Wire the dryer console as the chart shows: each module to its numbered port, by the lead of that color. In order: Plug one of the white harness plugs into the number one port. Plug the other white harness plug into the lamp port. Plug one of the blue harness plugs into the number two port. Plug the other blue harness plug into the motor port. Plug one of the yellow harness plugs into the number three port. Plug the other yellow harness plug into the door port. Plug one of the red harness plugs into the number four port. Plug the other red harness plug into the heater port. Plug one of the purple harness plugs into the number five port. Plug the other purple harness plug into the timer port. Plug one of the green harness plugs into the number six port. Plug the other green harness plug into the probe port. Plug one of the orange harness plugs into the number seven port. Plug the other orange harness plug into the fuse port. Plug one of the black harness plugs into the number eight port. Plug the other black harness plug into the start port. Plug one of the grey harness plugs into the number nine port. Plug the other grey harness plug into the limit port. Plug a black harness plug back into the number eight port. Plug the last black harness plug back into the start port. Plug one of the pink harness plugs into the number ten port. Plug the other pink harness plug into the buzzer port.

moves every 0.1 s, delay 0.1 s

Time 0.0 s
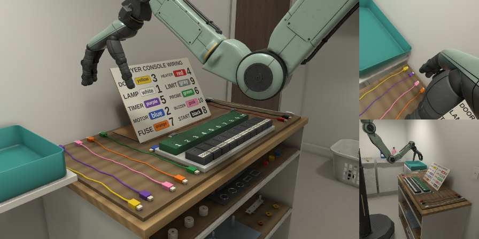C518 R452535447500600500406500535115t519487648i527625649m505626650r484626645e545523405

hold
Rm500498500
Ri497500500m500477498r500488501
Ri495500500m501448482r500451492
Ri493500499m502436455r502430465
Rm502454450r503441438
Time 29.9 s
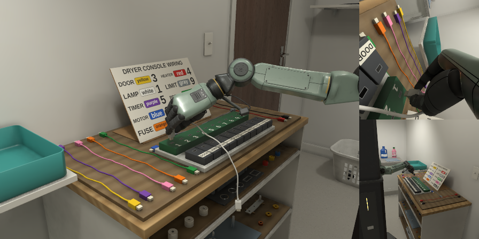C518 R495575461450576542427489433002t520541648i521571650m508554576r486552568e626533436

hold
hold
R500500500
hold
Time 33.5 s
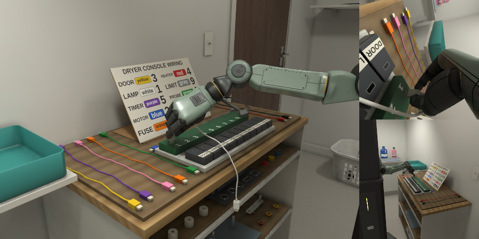C518 R496578461450576541430493429002t520541648i521571650m508554576r486552568e625533436

hold
R501503500500501500500
hold
R500503500
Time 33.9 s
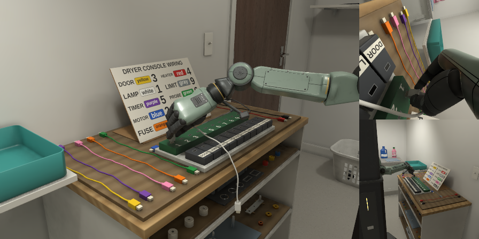C518 R496578461450576541429490431002t520541648i521571650m508554576r486552568e626533436

hold
hold
hold
hold
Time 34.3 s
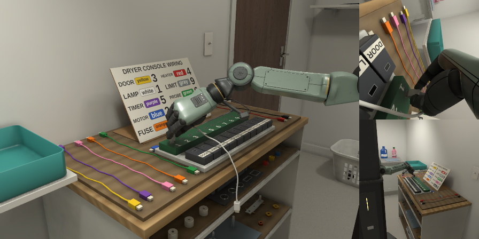C518 R496578461450576541428490431002t520541648i521571650m508554576r486552568e626533436

hold
hold
hold
hold
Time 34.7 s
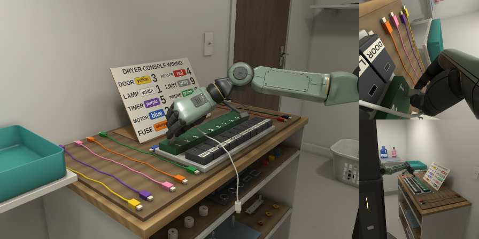C518 R496578461450576541428490431002t520541648i521571650m508554576r486552568e626533436

hold
hold
hold
R500504500
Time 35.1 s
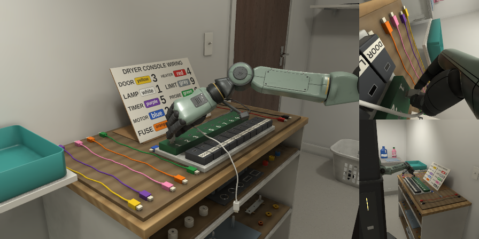C518 R496578461450576541428490431002t520541648i521571650m508554576r486552568e626533436

R500505500499500499500
R500506501498500500500
R500508501498501501500
R500509500498502501500
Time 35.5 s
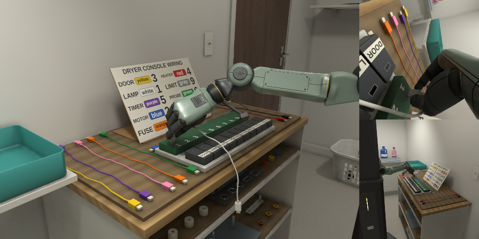C518 R496579461449576540428489431002t519541648i521571650m508554576r486552568e626533436

R500509500498502501500
R500509501
R500509501
hold
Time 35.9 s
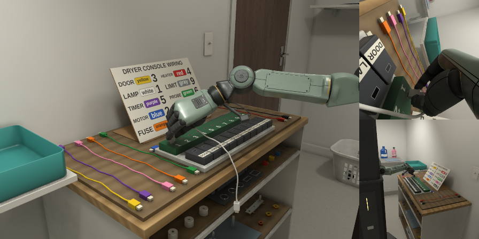C518 R496579461448576540427486433002t518542648i521572650m508554576r486552568e626533436

hold
hold
R501510500501500501500
R502511500501500503500
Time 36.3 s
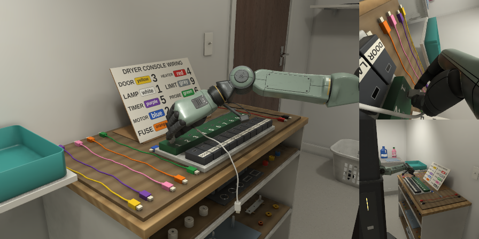C518 R496580461448576540427485433002t518542648i521572650m508554576r486552568e627533436

R502512500500500503500
R501513501500500502500t506532487i506466484
R500515502499500501500
R500516502
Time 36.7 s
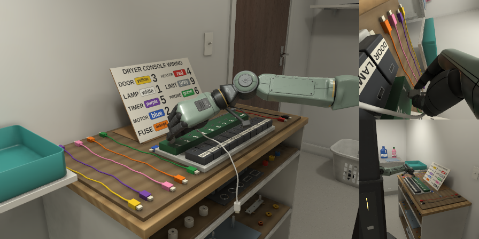C518 R496580461444572541428482433001t515543647i522572650m508554575r486552568e629534435

R500515502499499500500
R500516502499499500500
R500515502499500500500
hold
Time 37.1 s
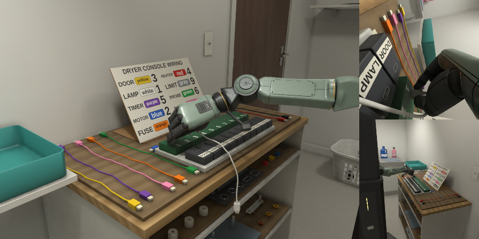C518 R496582461442571539429479433000t512544646i523572650m508554575r486552568e629534436

hold
hold
hold
hold
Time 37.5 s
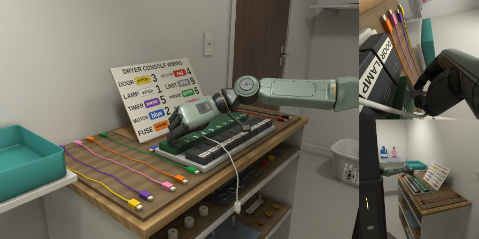C518 R496582461441571539429478434000t511545646i523572650m508554575r486552568e630534435

hold
hold
hold
hold
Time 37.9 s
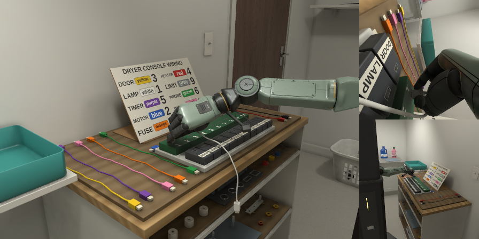C518 R496582461441571539429478434000t511545646i523572650m508554575r486552568e630534435

hold
hold
R500514501499498500500
R501515502499498502500
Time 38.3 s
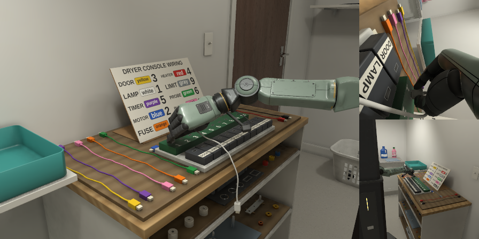C518 R496582461441571539429477434000t511544646i523572650m508554575r486552568e630534435

R501515502
R501516502500499500500
hold
hold
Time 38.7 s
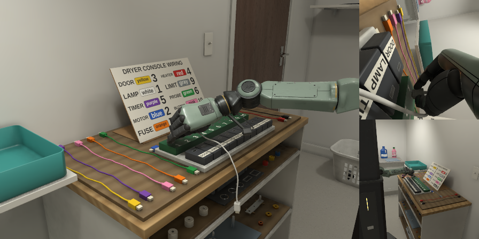C518 R496582461437568538431474433000t510546646i523573651m508554575r486552568e631535436

hold
R501514501499499501500
R502515502497500504500
R502516502498500504500
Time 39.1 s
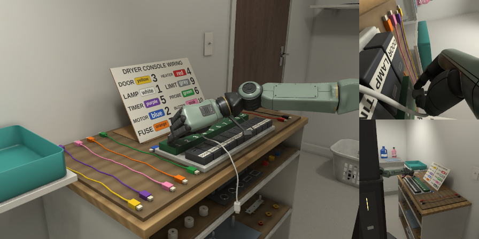C518 R497583461435566537432471433000t509546645i523573651m508554575r486552568e632535435

R502516502499500502500
hold
hold
hold
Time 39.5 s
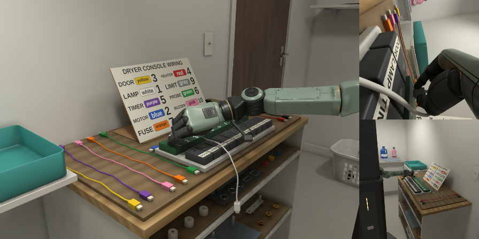C518 R497583461432564536433466434000t508548645i523574651m508554575r486552568e633535435

R501514503497499498500
R501514503494500499500
R501515503495500499500
R500514503
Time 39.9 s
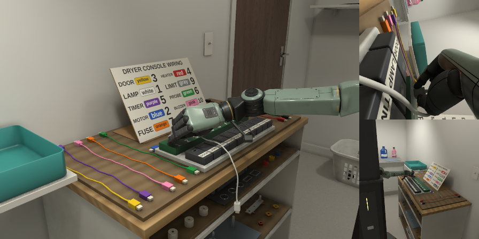C518 R497584461431565533433462436000t508549644i523574651m508554575r486552568e633535436

R500514503499500498500
hold
hold
R500506501t515523492i504463484
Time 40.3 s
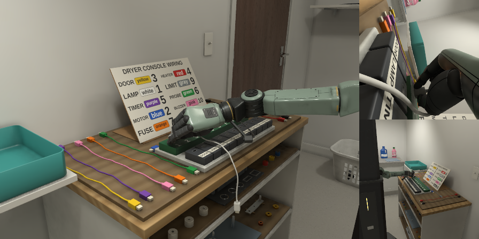C518 R497584461431565532434460437000t507550644i523574651m508554575r486552568e632535436

R499499499t514515495i503471488m500500503r501499502
R499498499t510499501i500488496m500499507r501499506
R500501499t508489503i494502499m500499513r501497510
Rt507488503i490505499r500498509
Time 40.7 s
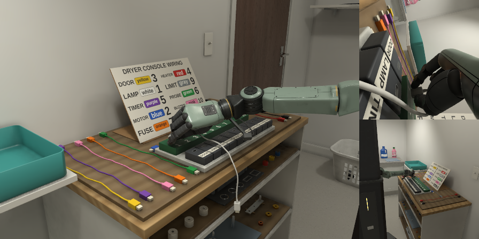C518 R497583462432566532433461437000t513545646i528573651m508553581r487550572e633535436

R501501499t509488503i495504499m500500507r500499506
R503500499500500500500t510489503i497503499
R505499498500500501500t511489503i499501500r500500501
R508494496501499501500t510490502
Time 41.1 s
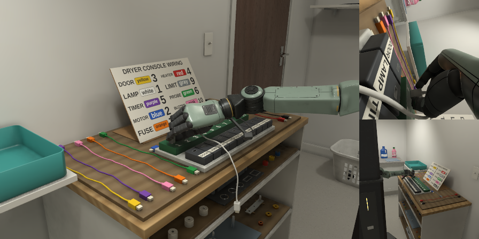C518 R497582461432565532433461437008t516538648i520578650m508552590r487549579e633535436

R512487494502499501500t509491502i500499500
R516476492503498501500t506493501
R518467491504498500500t499500500
R519465490505499497500t496503499
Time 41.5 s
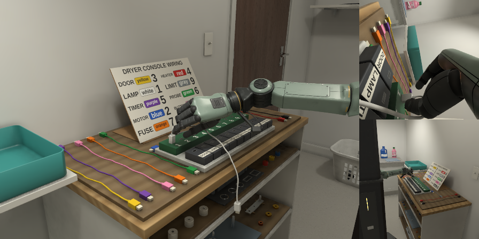C518 R503573458430563533435463434017t526529650i521577650m508552590r487549580e640537433

R519467489506500495500t495505499
R521476487506502492500t496505499
R524489485505505489500
R527498483505507487500
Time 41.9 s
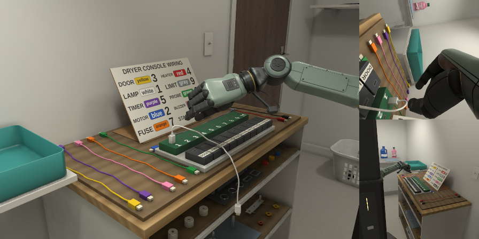C518 R512562453437567540431475432012t520534649i521577650m508552590r487549580e648539429

R529508482505508486500
R531516481504509485500
R531520480505511485500
R531522479506512486500
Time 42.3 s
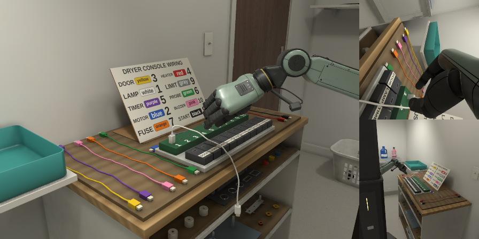C518 R527566446458575552420496441011t520535649i521577650m508552590r487549580e655539426

R531523479507513488500
R533525479509513490500
R533526479510513492500
R531529481510511496500
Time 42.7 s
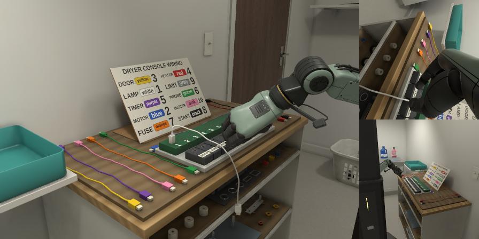C518 R542577437483572567411517459011t520535649i521577650m508552590r487549580e661540425

R526535484508508500500
R520541489503505504500
R511545495496501507500
R505544500490499508500
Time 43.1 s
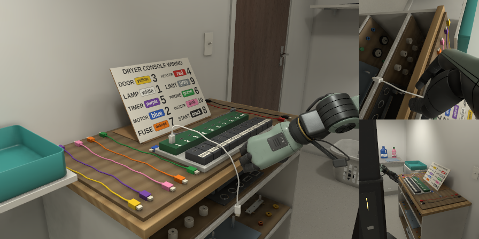C518 R552593431489566574406517470011t520535649i521577650m508552590r487549580e666539427

R502540502488499508500
R501531502489499507500
R500521502492499505500
R499511501495499503500
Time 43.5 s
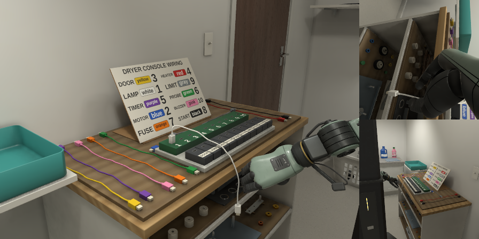C518 R553609432480575563405503468011t520535649i521577650m508552590r487549580e672539428

hold
R500501500499500500500
hold
hold
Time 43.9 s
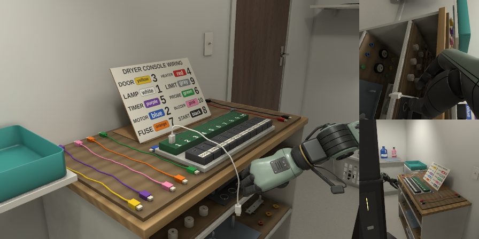C518 R553611432479577561406500467011t520535649i521577650m508552590r487549580e672539428

hold
hold
R499499501
hold
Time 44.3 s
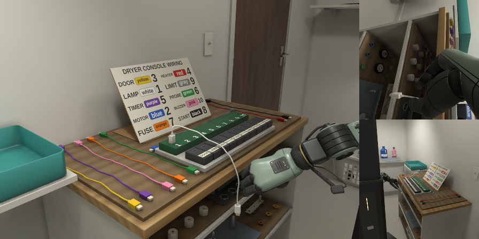C518 R553611432479577561406500467011t520535649i521577650m508552590r487549580e672539428

hold
hold
hold
R497505500501505500500t500497500i500503500
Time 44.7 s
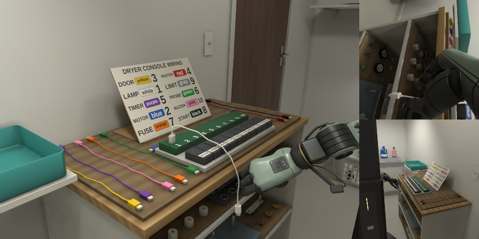C518 R552611432479577561406500467011t520535649i521577650m508552590r487549580e672539428

R493511501501510500500
R489516501502515501500t500497500
R488519501504518502500
R488518501506518503500
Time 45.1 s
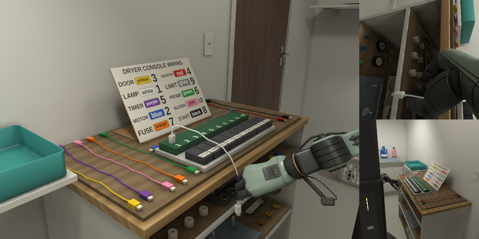C518 R550616433490575566401500484015t520532649i521580650m508552590r487549580e664539427

R489517501507516504500
R491515501507512504500
R493513502506509503500
R496513506504506502500
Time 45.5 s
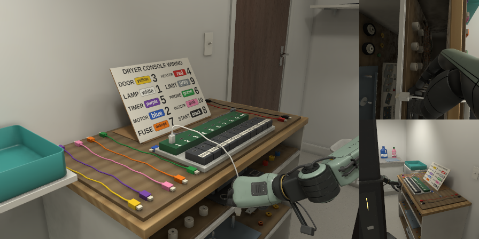C518 R546623434501567574400494506015t520532649i521580650m508552590r487549580e646538420

R498513511503503501500
R500512513
R500511512
R500509509
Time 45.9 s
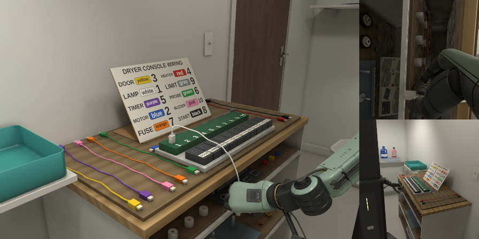C518 R545629439503564577401493510015t520532649i521580650m508552590r487549580e637537417

R501505506
R500502503
hold
hold
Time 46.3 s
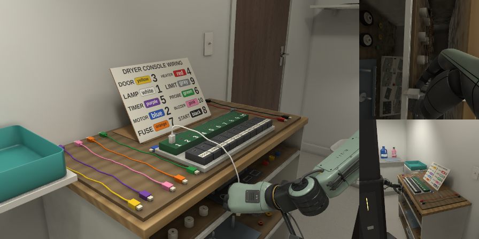C518 R545631441503564577401493510015t520532649i521580650m508552590r487549580e636536417

hold
Rt500504500i500497500
Rt500505500i500496500
Rt500505500i500496500
Rt500504500i500495500
Rt500504500
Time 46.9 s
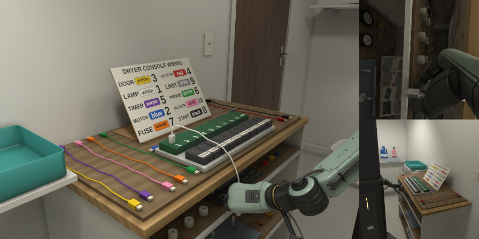C518 R545631441503564576401493510009t520536649i521577650m508552590r487549580e636536417

Rt500504500i501495500
Rt500499500i500499500
Rt501511496i502488496m500500498r500500499
Rt502524492i504477491m500499496r500500496
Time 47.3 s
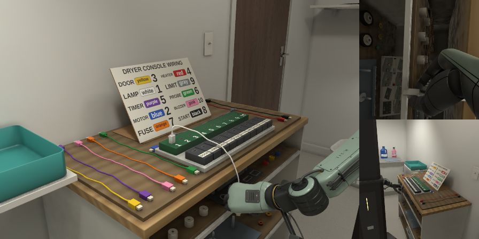C518 R545631441503564577401493510006t520538649i521573650m508552590r487549580e636536417

Rt504533486i506469486
Rt504532487m500500496r500500496
Rt504532487m500500496r500500497
Rm500500496r500500497
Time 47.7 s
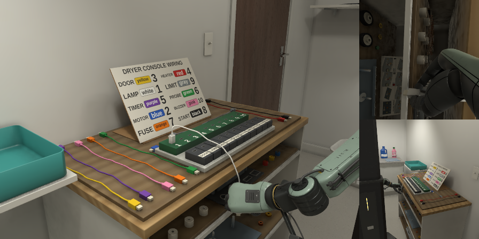C518 R545631441503564577401493510002t519541648i521571649m508552586r487549575e636536417

Rm500500496r500500497
Rm500500496r500501497
R502499499500500501500
R505497496500499502500t505532487m500500496r500501497
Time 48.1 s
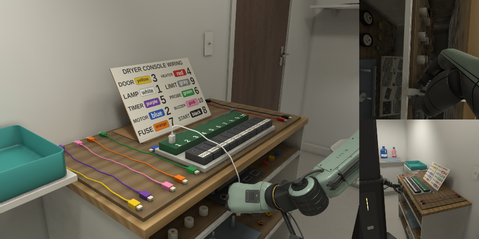C518 R545631441503564577401493510002t519541648i521571649m508552581r487549571e636536417

R510494492500497503500
R515490488500495504500
R517484487500495503500m500502499r499501498
R515477487499495502500
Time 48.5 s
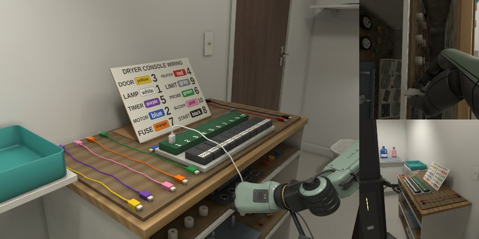C518 R549628438497565576401488506002t519541648i521571649m508552577r487550569e645538419

R510472490497496501500
R505468495496497499500
R500465499495497497500
R498463501494496496500
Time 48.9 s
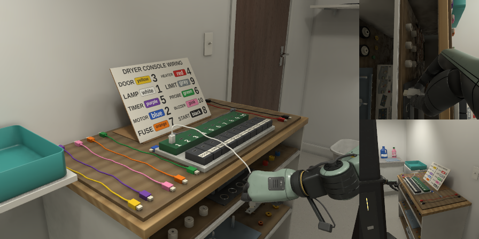C518 R553616433491568573401487500003t519541648i521571649m508554576r486551567e659540425

R497460501493495496500
R497456501493493497500
R497452501493490498500
R496449502494487500500
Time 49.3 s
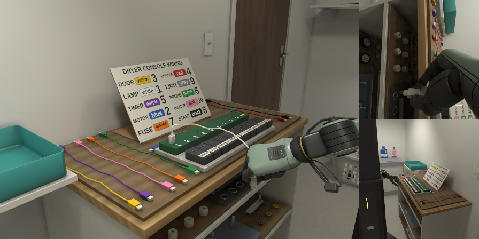C518 R552599433490576565401493493003t519541648i521571649m508554576r486551567e669539428

R495447503495485501500
R491449507497484502500
R486453511499484504500t506532487r500501500
R481455515502485506500
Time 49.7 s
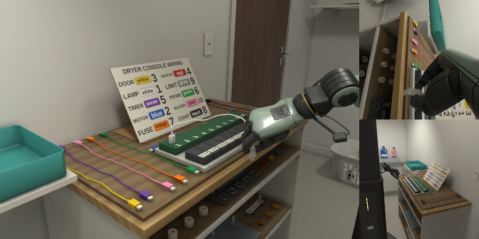C518 R549576434476580554405490471003t519541648i521571649m508554576r486551567e676538428

R476458519504485508500
R473462521505485509500
R473471522507486508500
R473479522508486508500
